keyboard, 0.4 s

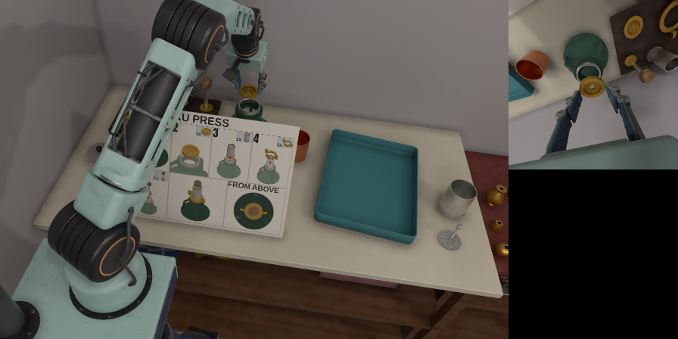R 35 766 1011, 9 92 38, -96 -1 27, 56. Base. Camera 964, 5 75 67, 100 -6 0

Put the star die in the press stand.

> d2 f7 x8
